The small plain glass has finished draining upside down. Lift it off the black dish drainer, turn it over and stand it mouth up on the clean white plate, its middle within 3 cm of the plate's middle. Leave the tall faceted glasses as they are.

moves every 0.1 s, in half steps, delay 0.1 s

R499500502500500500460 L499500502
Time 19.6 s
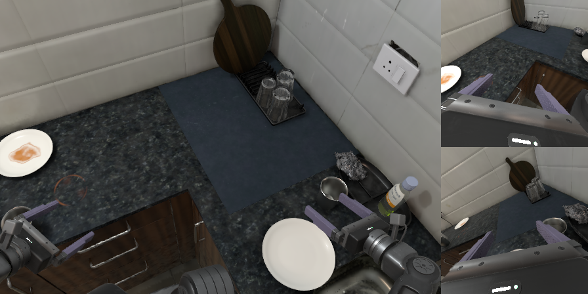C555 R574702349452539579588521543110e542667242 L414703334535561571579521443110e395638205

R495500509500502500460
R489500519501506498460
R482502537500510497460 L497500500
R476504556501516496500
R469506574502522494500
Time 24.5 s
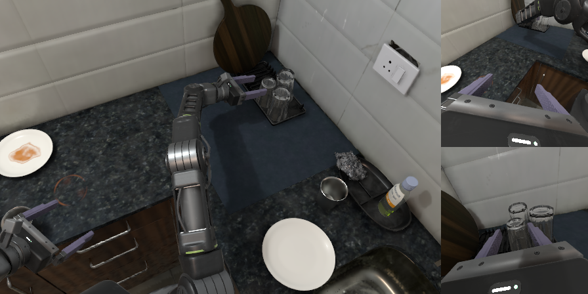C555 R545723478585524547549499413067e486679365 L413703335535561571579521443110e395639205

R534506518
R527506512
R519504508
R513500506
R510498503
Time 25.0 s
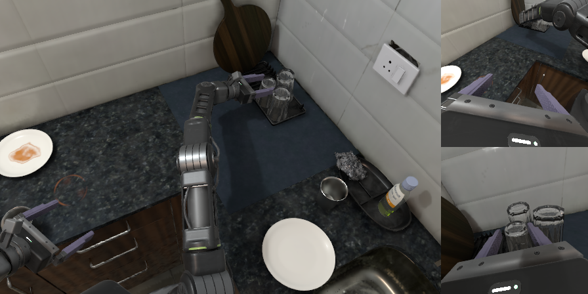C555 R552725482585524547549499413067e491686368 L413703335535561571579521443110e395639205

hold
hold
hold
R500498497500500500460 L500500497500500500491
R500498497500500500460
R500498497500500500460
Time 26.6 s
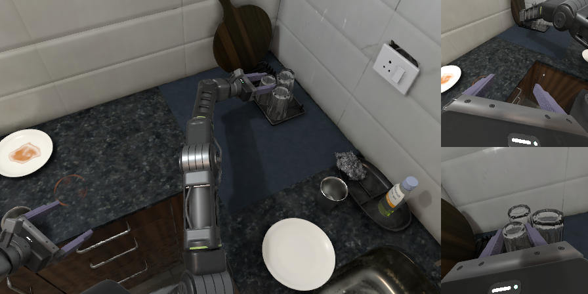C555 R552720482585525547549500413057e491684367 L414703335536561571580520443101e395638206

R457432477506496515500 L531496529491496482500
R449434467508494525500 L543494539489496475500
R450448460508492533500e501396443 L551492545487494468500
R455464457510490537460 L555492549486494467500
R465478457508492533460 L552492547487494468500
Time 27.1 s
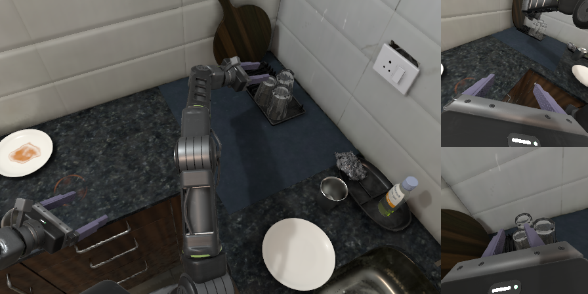C555 R540704475575538554552516416046e491657353 L425702346546559566584495446101e392633223

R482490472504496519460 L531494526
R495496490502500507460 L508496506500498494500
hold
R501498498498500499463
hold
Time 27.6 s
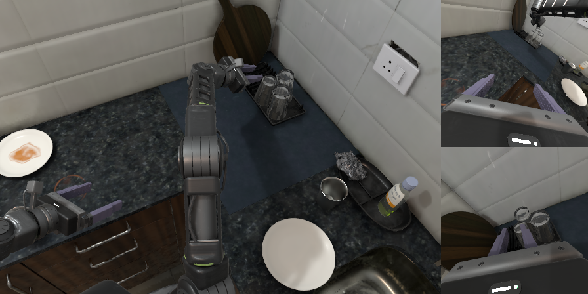C555 R537703471569545557552525418023e493652349 L430701351551556565584483448101e391632228

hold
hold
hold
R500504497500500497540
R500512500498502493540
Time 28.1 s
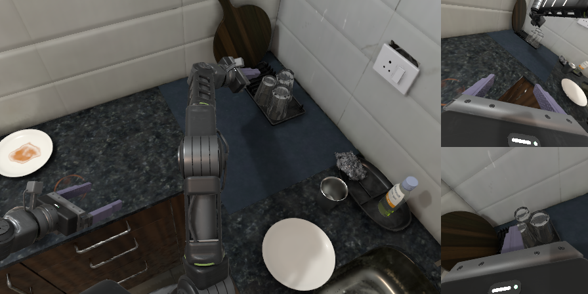C555 R537703471569545557552524418000e493652349 L430701351551556565584484448101e391632228

R500524503494504485540
R502536504491504479540
R503548505491504474540
R505552507490506471540
R503548505492506472540
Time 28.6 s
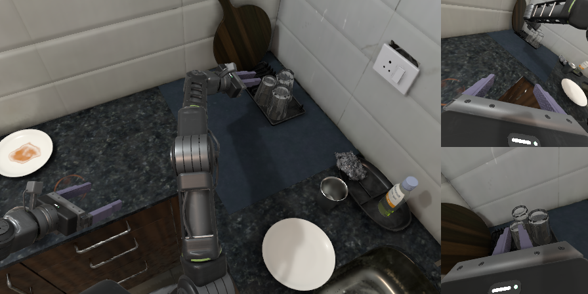C555 R537713473578535552552509415030e486664358 L430701351551556565584484448101e391632228

R502540504491504477536
R502526501493504484500
R502516501498502490500
hold
hold
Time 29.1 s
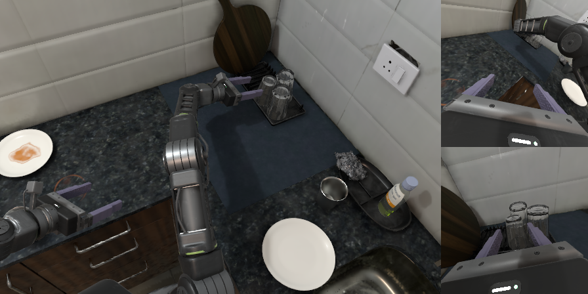C555 R538722474585525547550496413070e482675362 L430701351551556565584484448101e391632228

R500496497500500500500
hold
hold
R506498500
R510500503502502501500
R519504511504502501500
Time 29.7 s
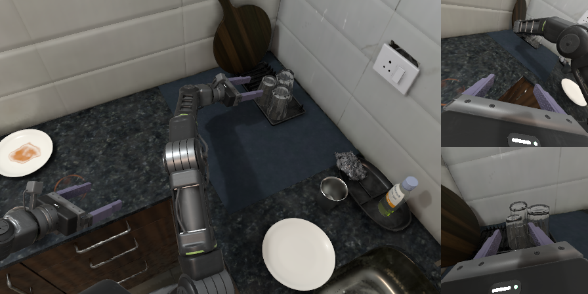C555 R539722475585525547549496413070e483676363 L430701351551556565584484448101e391632228

R526504519506502502500
R534508521
R539508520
R537508518
R533506517
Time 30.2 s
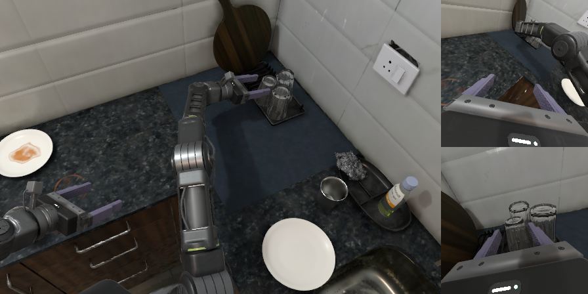C555 R548725481585525546548498412070e489685367 L430701351551556565584484448101e391632228

R527504512
R518502507
R512500505
R509500502
hold
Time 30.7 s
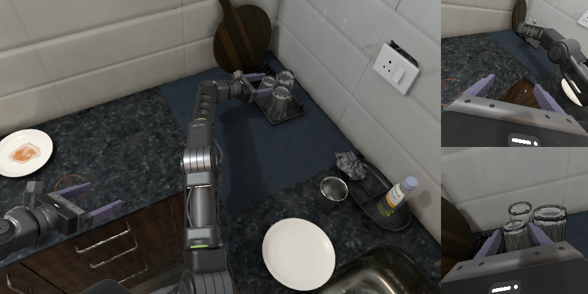C555 R553726484585525547548499412070e493691369 L430701351551556565584484448101e391632228

hold
R500496497
hold
R500498497500500500460
R500498497500500500460
R500496497502500501460
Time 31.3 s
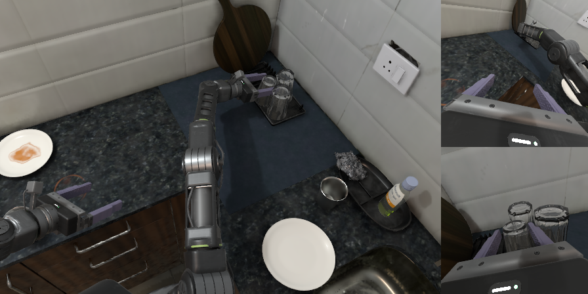C555 R553726484585525547549499413070e493691369 L430701351551556565584484448101e391632228

R500496497502500501460
R498496496500500500460
R498498496500500500490
R500496497500500500490
R500496497500500500490
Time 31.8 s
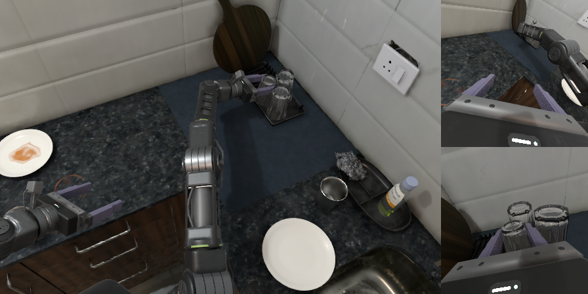C555 R553726484585525547549499413057e493691369 L430701351551556565584484448101e391632228

hold
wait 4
R497488497
R495478496
R491462495
R485452490 L500498497
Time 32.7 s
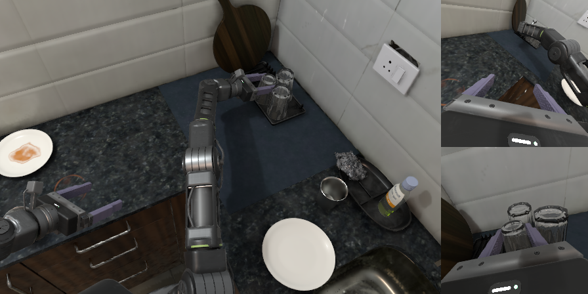C555 R553724484585525547548499413057e493688368 L430701351551556565584484448101e391632228

R471436481505498507500 L504498501500500497500
R461428472507496516500 L510498506498498493500
R450432463508496525500e488398453 L518496516495498488500
R450448457511494530500 L529494525491498482500
R455462454513494534500 L538494535491496477500
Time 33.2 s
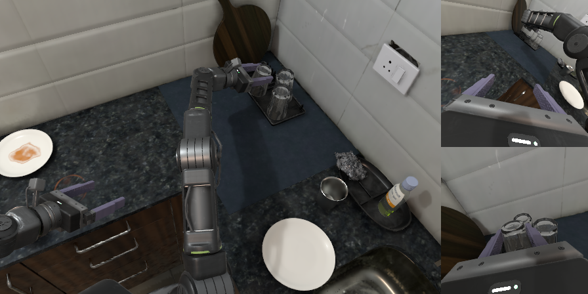C555 R543707478579534551551511415057e490663358 L433701354555555564583476449101e391632234

R463474448511494536500 L544492540489494473500
R467484446513492534500 L548490543488494471500
R470490446513492534500 L548490543488494471500
R473492445511494536500 L546490544488494471500
R473492445511494536500 L546490544489494470500
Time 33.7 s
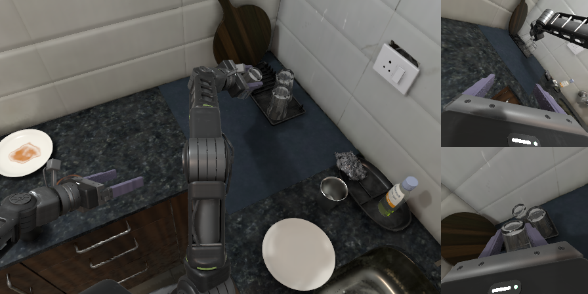C555 R533702463559551563548540422057e500643339 L447699368566546560574447459101e392632251

R471494447513492534500 L546490544489494470500
R471492447513492534500 L545490543489494470500
R473490445510492535500 L545490543488494471500
R473490445510492535500 L546490544488494471500
R473490445513494534500 L546490544489494470500
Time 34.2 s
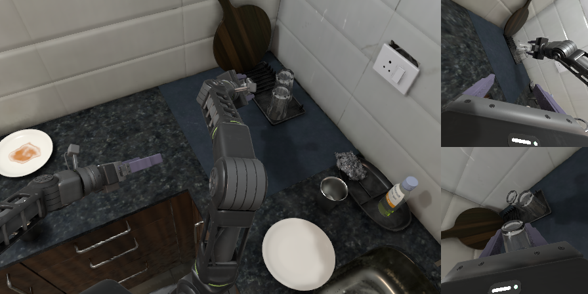C555 R525701448535559573537563431057e516635319 L461697381574534559558424470101e393636267

R471490447513494534500 L543490545489492470500
R471488447513492534500 L543490545488492471500
R473488445513492534500 L545488543488494471500
R473488445511492536500 L545488543489494470500
R473486445511492536500 L543490545489494470500
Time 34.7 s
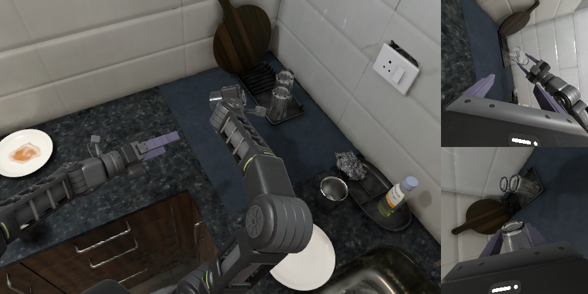C555 R517699434510557581518579442057e531636300 L474694394578519560535408484101e396643282

R473486445513492534500e548524434 L542490546489494473500
R474488447513492534500e546528437 L542490543489494473500
R476488451513494532500e536528442 L537490537489494475500
R480488459509494526500e526524451 L529492530491494479500
R483490470506496518500e516518466 L519494521494496485500
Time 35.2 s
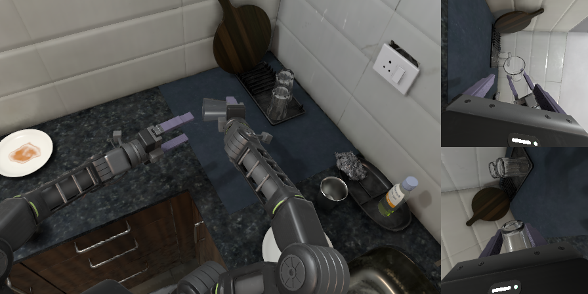C555 R511697422490548587497587451057e542643282 L484693405578508562514401494101e400652293

R490492481504498511500e510510479 L511496512498498490500
R496494489503498505500 L505496504
hold
hold
hold
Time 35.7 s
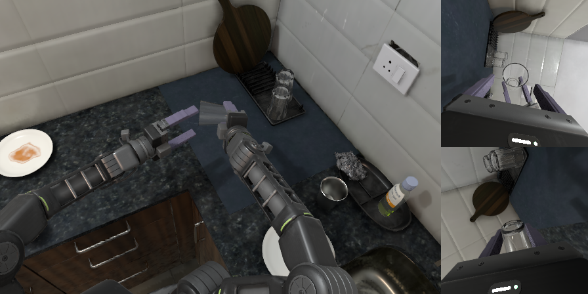C555 R509696418485545588492588453057e544644280 L486692408578504563508400496101e401654295

hold
hold
L498496496
L497496495
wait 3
L509498502
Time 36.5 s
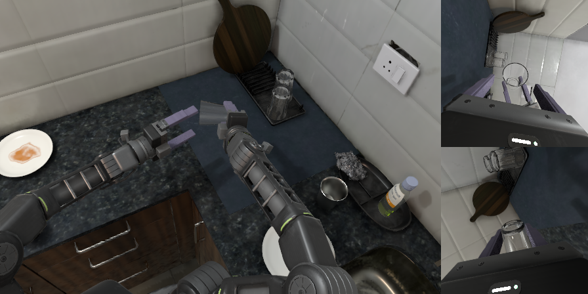C555 R509696418485545588492588453057e543644280 L486692408578504563509400496101e400653295

L519498511
L535500524500500497500e530520523
L543502533501500496500
L541502532501500496500
L533500526
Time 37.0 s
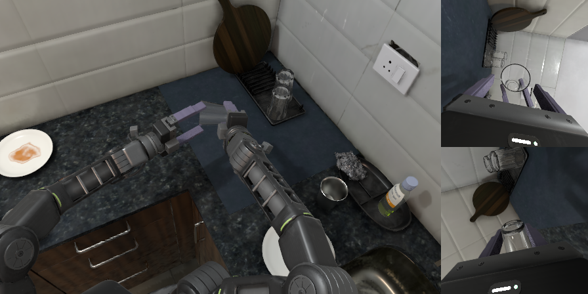C555 R509696418485545588492588453057e543644280 L494693414578503562507400496101e407660301

L524498518500500497500
L516498509
L507498504
hold
hold
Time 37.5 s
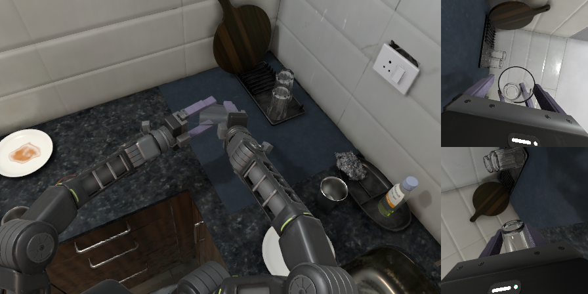C555 R509696418485545588492588453057e544644280 L499693418578502562505400497101e411663304

L498498496
L498498496500500500460
L498498496500500500460
L500498497500500500460
hold
L500498497500500500460
L498498496500500500460
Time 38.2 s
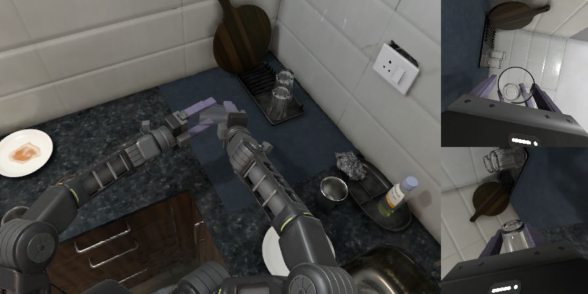C555 R509696418485545588492588453057e543644280 L499693418578502562505400497081e411663304

L498496496501500498460
L498498496501500498490
L500498497500500500490
L500498497500500500490
R498496499500500503500
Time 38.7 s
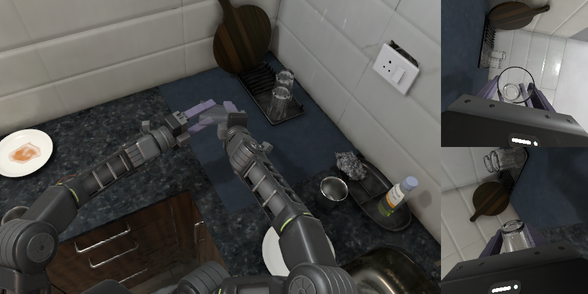C555 R509696418485545588492588453057e544644280 L499693418578502562505400497073e411663304

hold
hold
hold
hold
R500498497500502500528
hold
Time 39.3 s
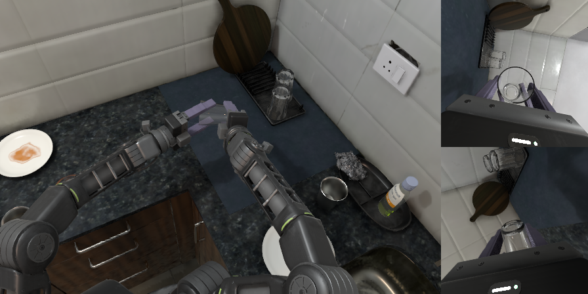C555 R509696418485545588492588453057e543644280 L499693418578502562505400497073e411663304

hold
hold
hold
R498498496
hold
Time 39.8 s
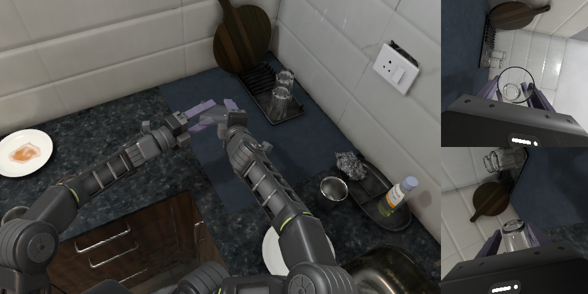C555 R509696419485545588491588453078e543644280 L499693418578502562505400497073e411663304

hold
R505498494
R515496492
R530492486
R549490479
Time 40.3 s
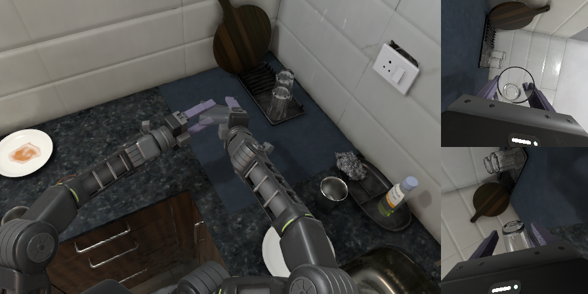C555 R513695417485545588491588453085e546647277 L499693418578502562505400497073e411663304

R564482471500504500500 L503498490503502503500
R577472468500508500500 L511498481506504505500
R581460466500514500500 L520500470509508505500
R584450466500520500500 L528502461514512509500
R582446468500522500500 L535506449515516513500
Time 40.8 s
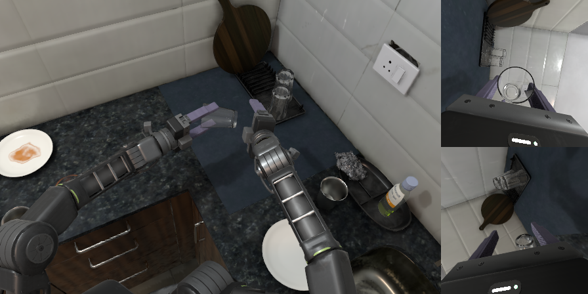C555 R531688410492545589487588454085e554660265 L502694414581502559509401491073e411662303

R582444468500524500500 L545506438518522516500
R582444468500524500500 L553510432521524518500e519488493
R581446469500524500500e490502481 L551510430523524519500e522486490
R581446469501524498500 L552510429521522518500e519488490
R581446466501524498500 L551510430523522517500e519488490
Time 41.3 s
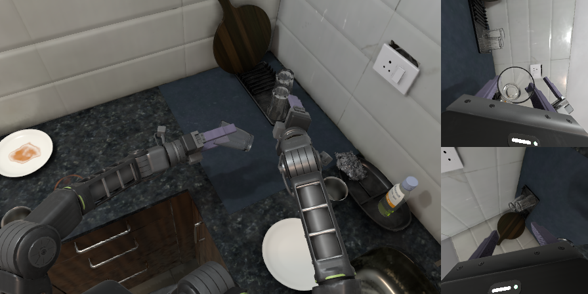C555 R554674402511545588477588458085e551661258 L515697397590507542521407469073e415658301

R574448468500522500500 L549510429523524517500
R564454473500518500500 L548510431521524518500
R549466479500514500500 L549512429521524518500
R531478485500510500500 L549512429523524519500
R515486492501506498500 L548512431521522518500
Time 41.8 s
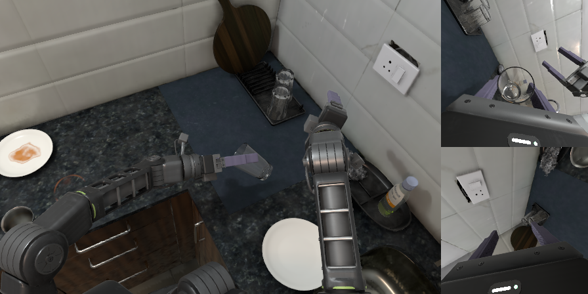C555 R572662395526545585471588462085e548659257 L530700378596516524527421445073e421655298

L547512432521522518500
R500498497 L547512432521524518500
L547512432521524518500
R498498499 L547512432521522518500
L547512432521522518500
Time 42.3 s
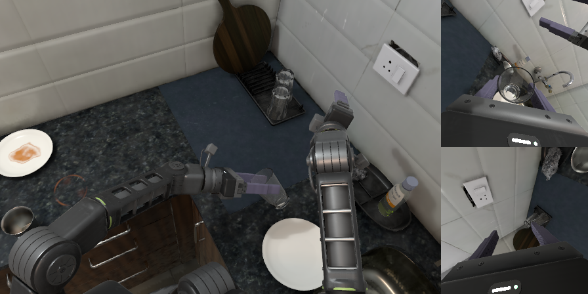C555 R573661394528545585470588463085e548659257 L545705358594532506525441423073e429652293

L547512432523524519500e548490475
L547512432523524519500e550492472
L546512434521522518500e546496473
L544514435521522518500e545498472
L542514438523522517500e546502473
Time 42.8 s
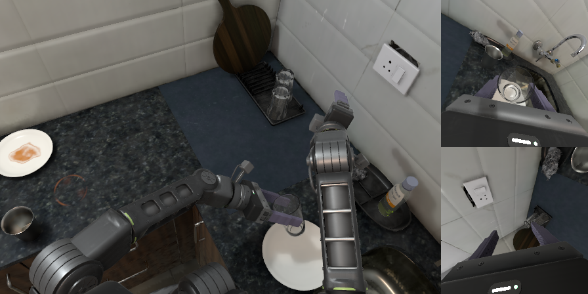C555 R573661394528545585470588463085e548659257 L557709341588547496516461409073e442650286

L537518444523522517500
L529522456521524518500
L523526470521524518500
L516530482521522518500
L509532489521522518500
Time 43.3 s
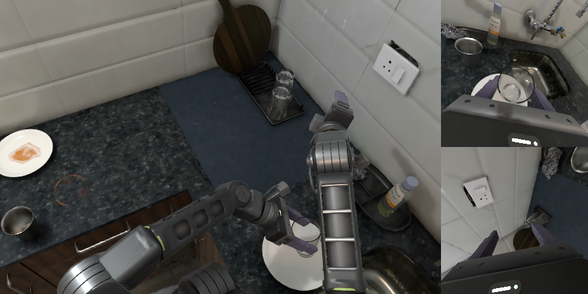C555 R573661394528545585470588463085e548659257 L566716329575565489498485401073e454654281

L505532494520522517500
L504530498518518516500
L503522500517514511500
L500512500510510506500
L498506499505506504500
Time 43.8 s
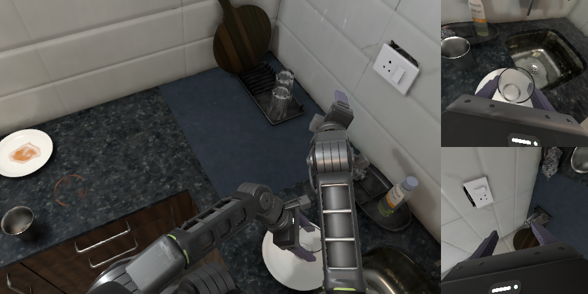C555 R573661394528545585470588463085e548659257 L568724328564576489483500401073e461660280

hold
hold
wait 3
R496500502 L496498502
hold
hold
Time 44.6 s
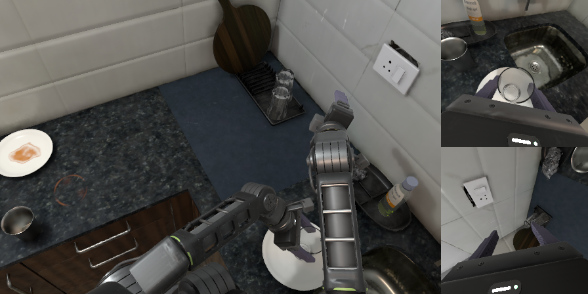C555 R573661395527545585470588463085e548659257 L568724329563577489482500402073e462660281

R496498499
hold
L496500499
L494510500
L493518502500500497500
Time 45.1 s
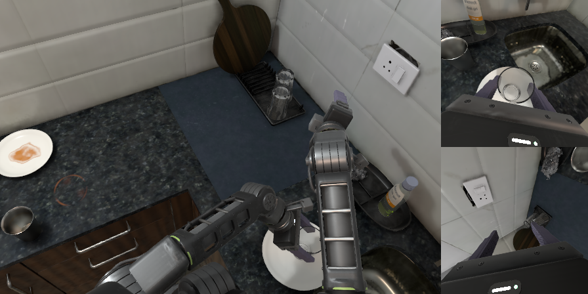C555 R573661394527545585470588463085e547659257 L567725329563577489482500402073e461660281

L493522502
L492520501500500497500
L494518498
L496512499500500497500
L497506500
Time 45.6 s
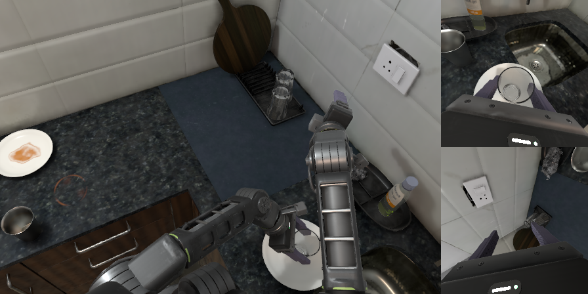C555 R573661394527545585471588463085e547659257 L567731329565575489482500402073e460660282

hold
L496500499
hold
L497500500
hold
L497500500500500500528
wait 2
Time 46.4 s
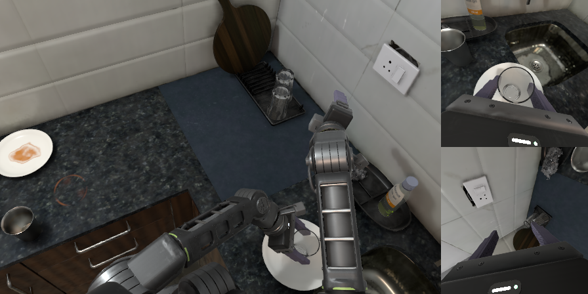C555 R573661394527545585471588463085e547659257 L566731329565575489482500402073e460660282

hold
hold
hold
hold
hold
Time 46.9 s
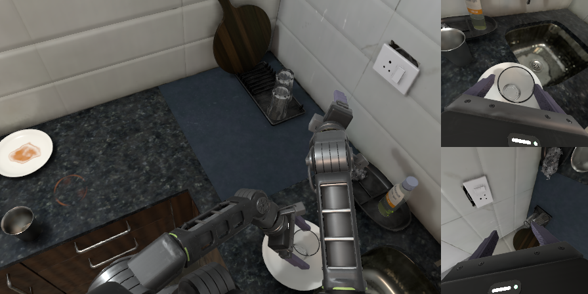C555 R573661394527545585471588463085e547659257 L566731329565575489482500402101e460660282

L494494500
L489486501
L477474502
L465456504
L455440507
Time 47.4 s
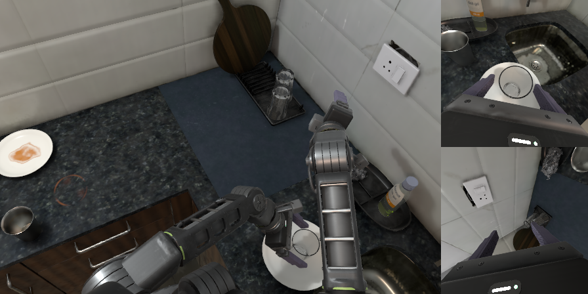C555 R573661394527545585471588463085e547659257 L562726330565575489482500402101e456656281

L451424508
L452422507
L461430506
L471446504
L480462502
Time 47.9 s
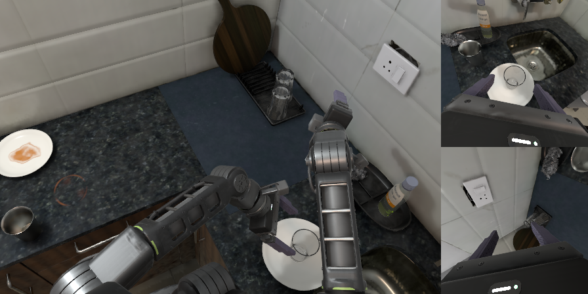C555 R573661394527545585471588463085e548659257 L551707332565575489483500402101e448648278

L489480501
hold
L498498499
L498498499
hold
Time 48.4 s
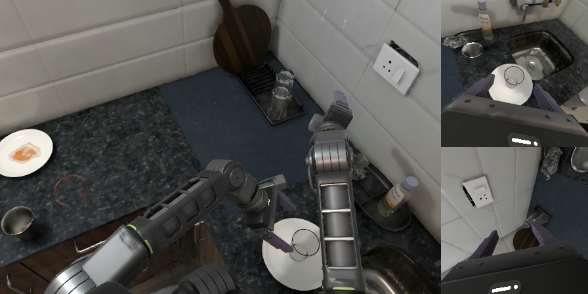C555 R573661395527545585471588463085e547659257 L550704332565575489482500402101e448647278

hold
hold
hold
hold
hold
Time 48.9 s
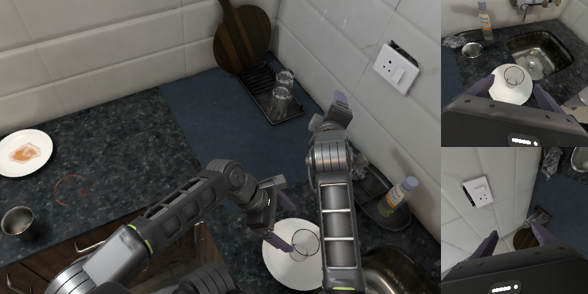C555 R573661395527545585471588463085e547659257 L550704332565575489482500402101e448647278

hold
hold
hold
hold
hold
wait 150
done
